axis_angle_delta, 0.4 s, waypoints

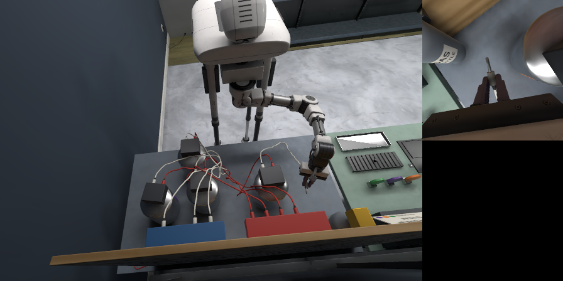R 701 250 949, 28 -11 -95, -36 -93 0, 15. Base. Camera 1007 -155 1910, -54 -3 -84, 8 99 -9

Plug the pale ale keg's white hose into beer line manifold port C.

position: -8.7 -3.4 12.9; rotation: -0.40 -0.78 0.48 4.1; gripper: 0.0
base: 0.0 0.0 0.0
